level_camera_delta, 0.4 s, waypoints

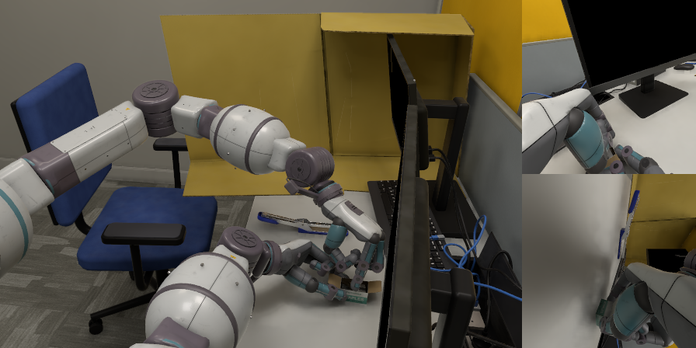R 167 644 748, 86 46 -22, 25 1 97, 18, tips 22 32 153, 23 85 155, 9 56 78. L 192 616 725, -4 92 -40, -89 15 43, 0, tips 30 -54 100, 26 -60 154, 8 -54 93. Camera 671, 0 46 89, 100 -1 0

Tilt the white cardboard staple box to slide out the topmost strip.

R501500499500500500485t501506499i501493499m500499501 L504504492500500500500t500500500i500504499m501500500
